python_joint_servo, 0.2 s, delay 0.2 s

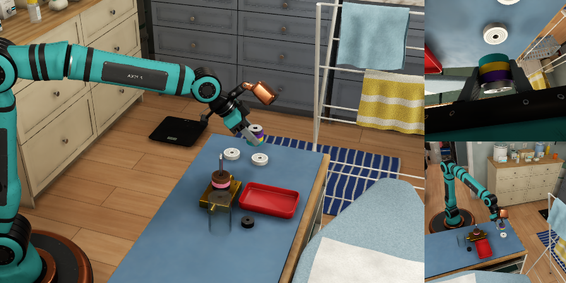R joints -9 5 100 -6 36 9, 837 104 107, 64 3 -77, -6 100 0, 46. Camera 759 -1250 937, -3 85 -53, 100 3 -1
arm.servo_j([-0.151, 0.085, 1.743, -0.106, 0.622, 0.154])
arm.gripper.move(0.046)

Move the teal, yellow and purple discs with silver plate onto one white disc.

arm.servo_j([-0.161, 0.096, 1.745, -0.114, 0.608, 0.169])
arm.gripper.move(0.036)
